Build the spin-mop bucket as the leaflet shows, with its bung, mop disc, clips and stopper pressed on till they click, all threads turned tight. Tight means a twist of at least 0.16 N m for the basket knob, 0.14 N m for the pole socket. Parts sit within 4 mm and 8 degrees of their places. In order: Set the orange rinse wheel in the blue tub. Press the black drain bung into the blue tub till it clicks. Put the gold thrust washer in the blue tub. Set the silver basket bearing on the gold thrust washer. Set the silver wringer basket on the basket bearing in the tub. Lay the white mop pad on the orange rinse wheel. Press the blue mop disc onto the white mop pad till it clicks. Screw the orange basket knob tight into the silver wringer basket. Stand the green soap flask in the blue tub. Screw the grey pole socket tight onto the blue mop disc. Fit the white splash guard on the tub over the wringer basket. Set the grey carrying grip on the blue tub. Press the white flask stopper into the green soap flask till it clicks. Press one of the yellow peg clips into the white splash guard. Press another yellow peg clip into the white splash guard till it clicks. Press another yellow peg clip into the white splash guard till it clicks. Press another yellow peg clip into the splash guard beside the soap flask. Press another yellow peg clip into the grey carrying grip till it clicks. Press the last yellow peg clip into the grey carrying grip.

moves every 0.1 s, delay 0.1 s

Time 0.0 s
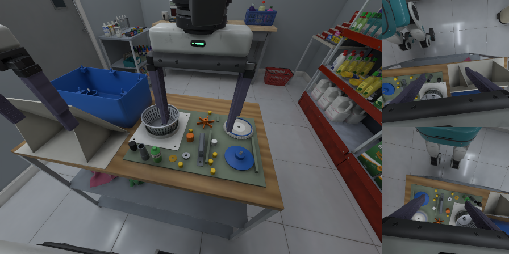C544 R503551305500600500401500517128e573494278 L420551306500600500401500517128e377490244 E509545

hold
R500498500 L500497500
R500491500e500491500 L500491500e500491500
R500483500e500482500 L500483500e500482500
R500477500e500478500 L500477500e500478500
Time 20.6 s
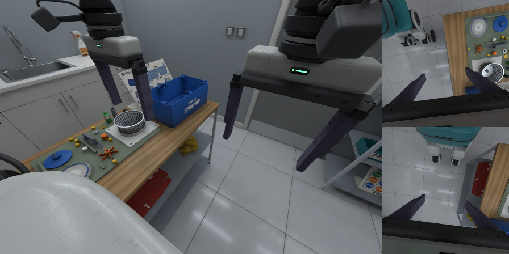C540 R535553295500600500418500557128e587495242 L459553331500600500418500557128e395492293 E534540

L503504506502502498500e498502499
L504505509503503497500e497502499
L505506511504503496500e497503499
L507508514505504495500e496504499
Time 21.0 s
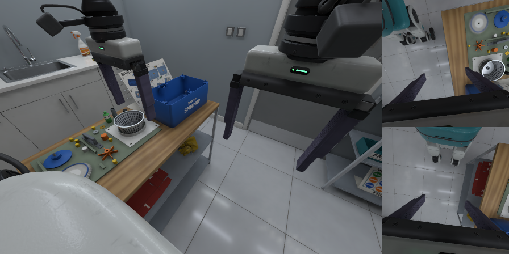C540 R535553295500600500418500557128e587495242 L461554335504600504420501559128e394493293 E534540

L508509517506506494500e496504499
L509510520508507494500e495505499
L511510522509508493500e495506499
L512510524510509493500e494507499
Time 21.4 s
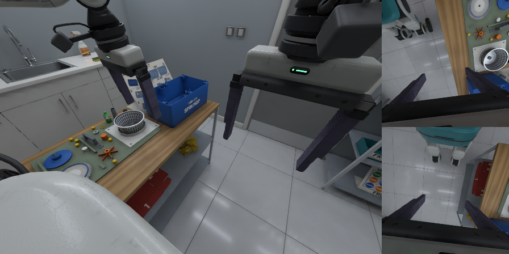C540 R535553295500600500418500557128e587495242 L465559343514598513426502567128e393495293 E534540

L513510525512510493500e494508500
L515509526513511492500e493508499
L516508526515512492500e493508498
L517507525516514492500e492510499
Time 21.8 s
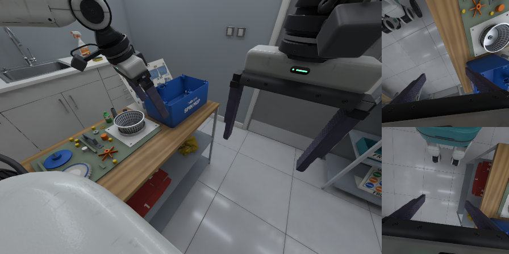C540 R535553295500600500418500557128e587495242 L471563354528592527438496578128e390499293 E534540

L519505524517515492500e492511499
L520502522519516492500e493511499
L522500518520517492500e493511499
L524497515522518492500e493511499
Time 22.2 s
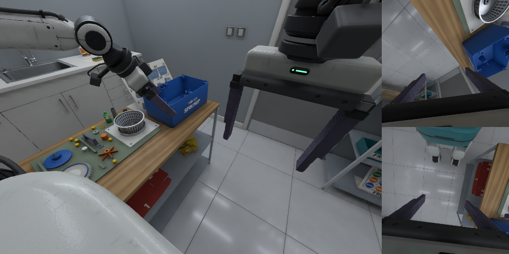C540 R535553295500600500418500557128e587495242 L480565364547578541457480588128e387504293 E534540

L526495510523518492500e494512500
L527490505524518491500e494513500
L528482500526518490500e494514500
L529470496528518487500
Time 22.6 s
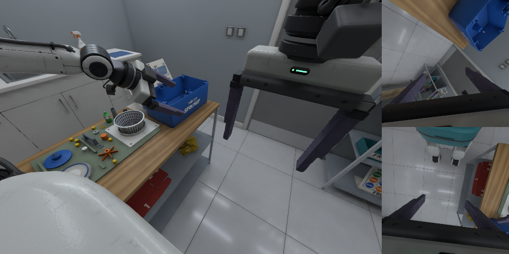C540 R535553295500600500418500557128e587495242 L491561368568554549477452585128e384509293 E534540

L529454491529517483500
L527441484528516481500e493518499
L524437474526517480500e493521500
L520440462523519481500e495520501
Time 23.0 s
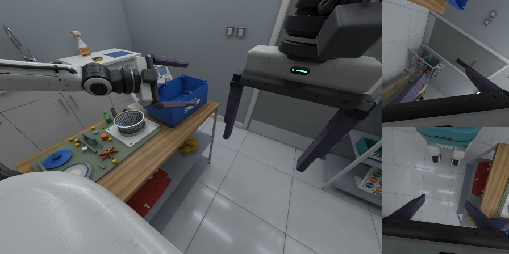C540 R535553295500600500418500557128e587495242 L503540362589513543480424562128e381517293 E534540

L516447452522521484500e496519502
L513457442521524487500e497520504
L509469434520526490500e498519505
L504482428519528494500e500516506
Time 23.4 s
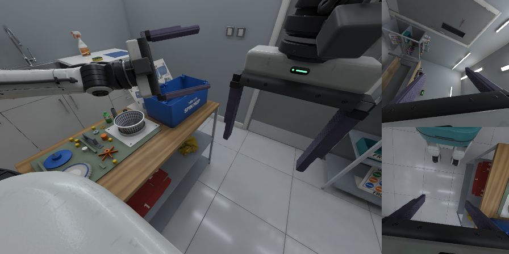C540 R535553295500600500418500557128e587495242 L510518339598482510479412542128e380526294 E534540

L499496426519529498500e502515508
L494509427520529501500e504515510
L489520430521529504500e505514512
L484528436523529507500e506514515
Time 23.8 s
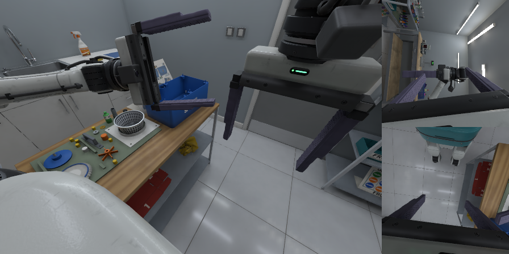C540 R535553295500600500418500557128e587495242 L509518306591484462491402520128e381532297 E534540

L480535444525528509500e510511517
L478540456526526510500e512509519
L477543469526523512500
L477544482527520513500
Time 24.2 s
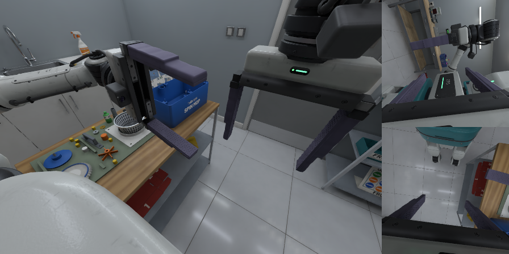C540 R535553295500600500418500557128e587495242 L498537282565523428508403477128e385536305 E534540

Re500500500 L477544494527517514500e514500518
L477542506527513515500e514495516
L474543515529512518500e515494516
L477535523527508517500e515493514
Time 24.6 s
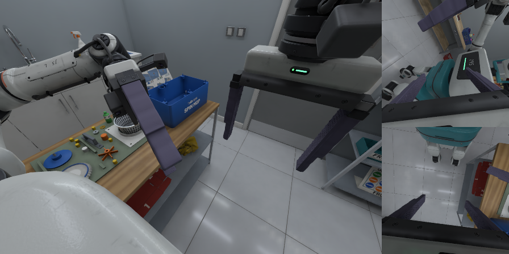C540 R535553295500600500417500557128e587495242 L489554283543559432518421442128e391535312 E534540

L480527529525505515500e512491511
L481520532523504514500e511490510
L483513533522502513500e511489509
L485508534521500512500e509488507
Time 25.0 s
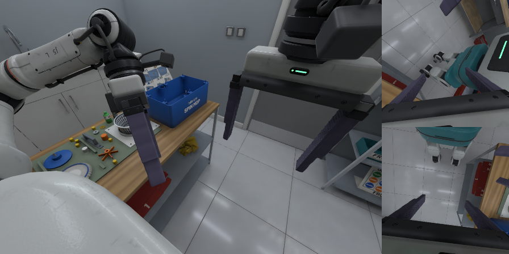C540 R535553295500600500418500557128e587495242 L480565296522588457527452417128e396531316 E534540

L486503532519499510500
L487500529517498509500
L489498526515498508500
L491496522512498507500e505491503
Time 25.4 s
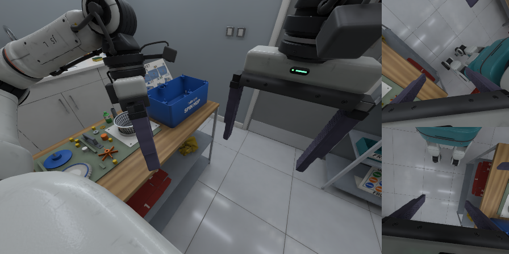C540 R535553295500600500418500557128e587495242 L474566309508598484535482408128e400527318 E534540

L492495518510498505500
L494495514508498504500
L496497510506498503500
L498498506
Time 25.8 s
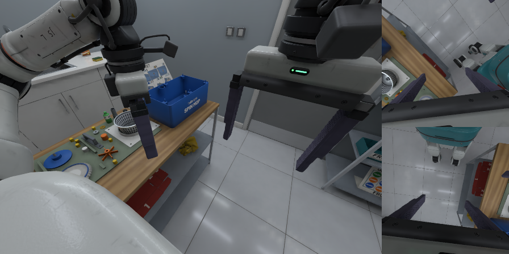C540 R535553295500600500418500557128e587495242 L471564317500600499539499408128e401525319 E534540

hold
L500500500501500500500
hold
L500500500
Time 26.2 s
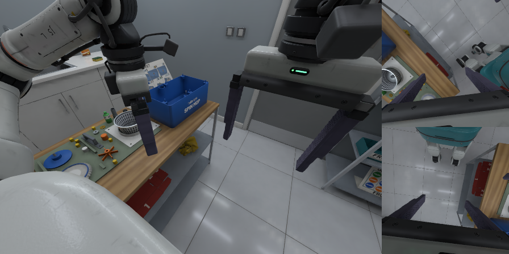C540 R535553295500600500418500557128e587495242 L471563318500600500539500408128e401524319 E534540

hold
R503500497
R507501493
R514503486
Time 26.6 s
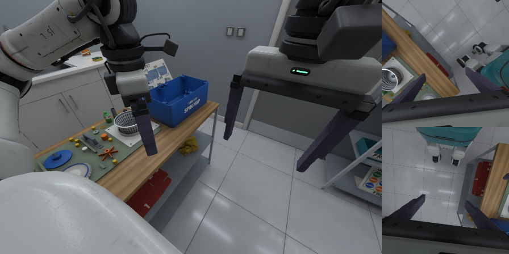C540 R536553294500600500418500557128e589496240 L471563318500600500539500408128e401524319 E534540

R520504479
R527504471
R532505466e531504467
R535506465e530506463
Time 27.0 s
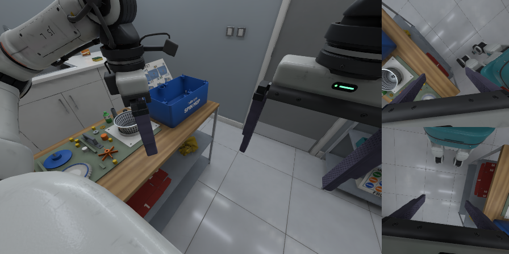C540 R546555284500600501418499557128e601497229 L471563318500600500539500408128e401524319 E534540

R535506464e529509462
R534506464e527511460
R534506464e523513459
R535506464e520515457
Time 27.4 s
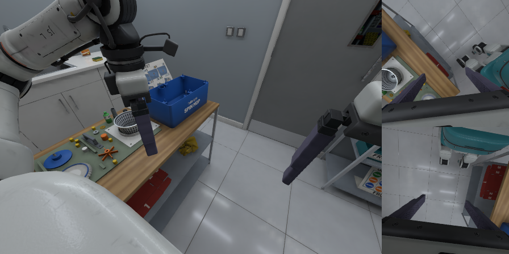C540 R561558268500600501417499556128e613502210 L471563318500600500539500408128e401525319 E534540

R535505465e517516456
R535506464e514518455
R534506464
R534506465
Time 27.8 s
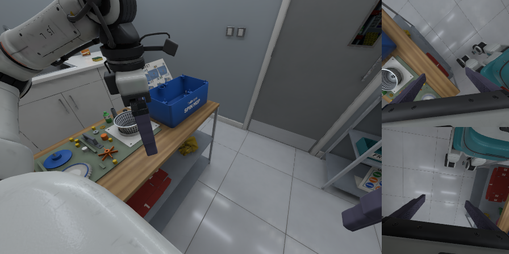C540 R577560252499600501417499556128e620511189 L471563318500600500539500408128e401524319 E534540

R534506466
R530505469
R525504474
R517503482
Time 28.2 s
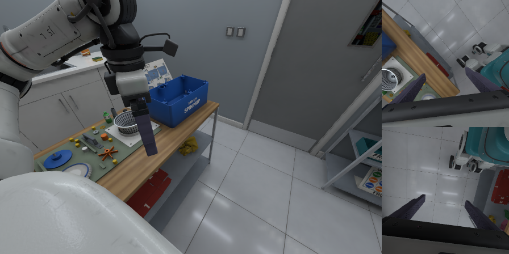C540 R590563237499600501417499556128e621521171 L471563318500600500539500408128e401525319 E534540

R510501489
R505500496
R502500499
hold
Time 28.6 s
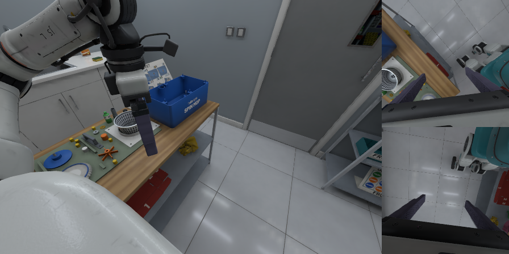C540 R595563233500600501417499556128e620523168 L471563318500600500539500408128e401524319 E534540

hold
hold
B506500507
B519500521
B533501536
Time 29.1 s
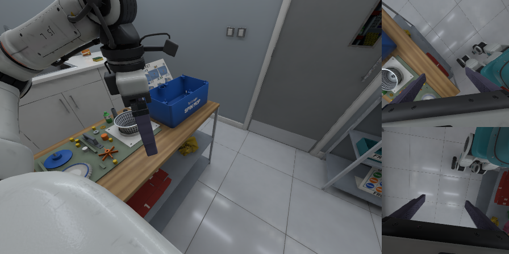C540 R595563233500600501417500556128e622523171 L471563318500600501539501408128e401525320 E534540

R501501504499500500500 L501502503 B545502549
R500501503 B553503558
B558503564
R500500501 L499500500 B559504565
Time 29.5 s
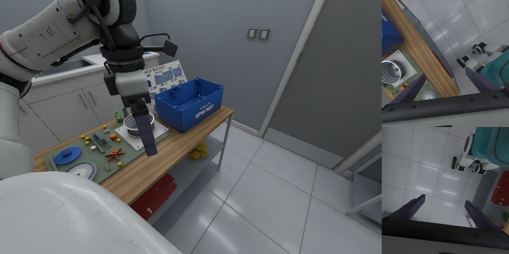C540 R594563233500600500417500556128e623523175 L471563318500600501539501408128e400525320 E534540

B556503562
B550503555
B540502545
B528501531
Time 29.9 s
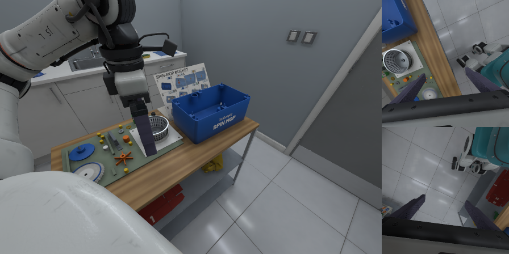C540 R594563233500600499417500556128e620523168 L470563318500600500539500408128e400525318 E534540

L500499499 B514500515
R500499497 L501499499500500500500
hold
hold
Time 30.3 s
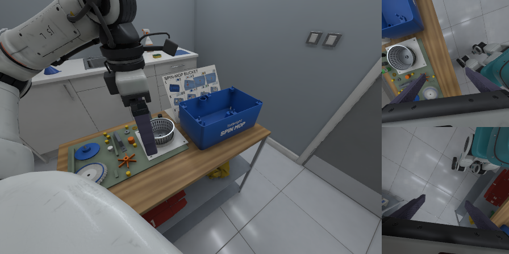C540 R595563233500600500417500556128e620523168 L471563318500600500539500408128e401524319 E534540

hold
R500501501
hold
hold
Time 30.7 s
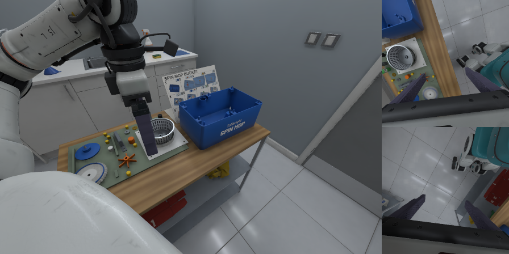C540 R595563233500600500417500556128e620523168 L471563318500600500539500408128e401524319 E534540

hold
L497504502500500500460
L493509505500500500460
L487517508500499500460
L482525512
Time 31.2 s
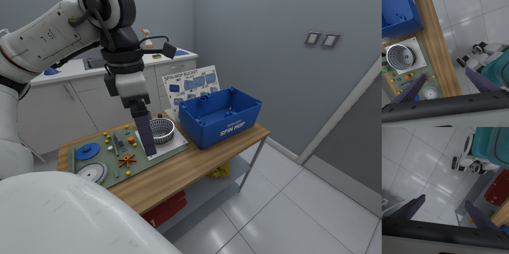C540 R595563233500600500417500556128e620523168 L468567320500600500539500408117e398527317 E534540

L477531516500499500460
L473535519500498500460
L471538520500498500460
L472538520501499500465
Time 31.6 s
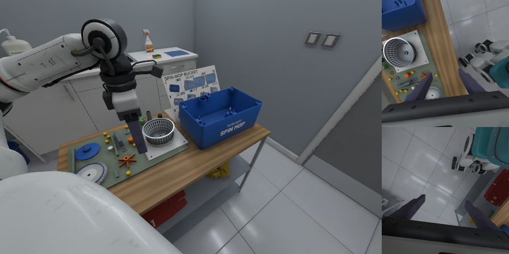C540 R595563233500600500417500556128e620523168 L458581327500600499541499409062e387535307 E534540

L472538520501499500500
L471538520500498500500
L471538520
L472538520501498500500
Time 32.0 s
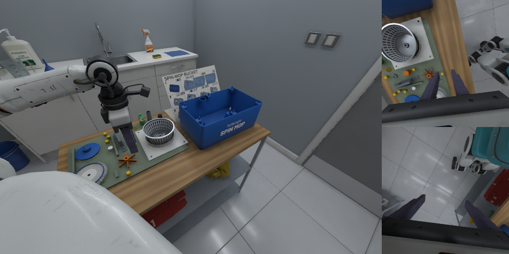C540 R595563233500600500417500556128e620523168 L444600337501600499543499410038e380538297 E534540

Re500500501 L472537520e494505488
L472537520501499500500
L474535519501498500500
L476533517
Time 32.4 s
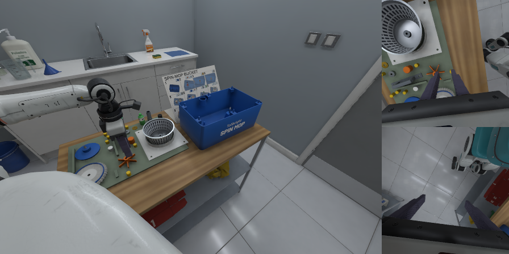C540 R595563233500600500417500556128e620523168 L433615345501600499545499411038e378539293 E534540

L481528514
L485522510
L491515506501499500500
L496509503
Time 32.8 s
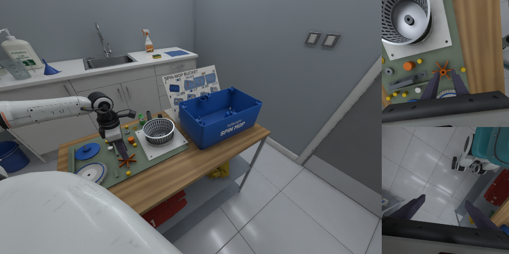C540 R595563233500600500417500556128e620523168 L425627350500600499546499411038e379539294 E534540

L499504501
hold
hold
hold
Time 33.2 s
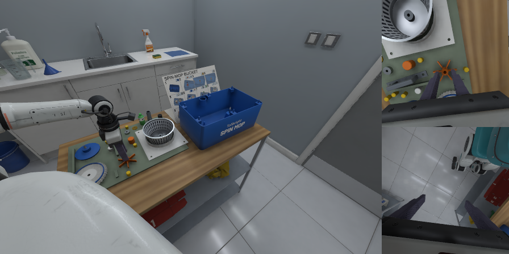C540 R595563233500600500417500556128e620523168 L424628351500600500547500412038e379539294 E534540

hold
L500503500
L499507501
L499511501
L499514500
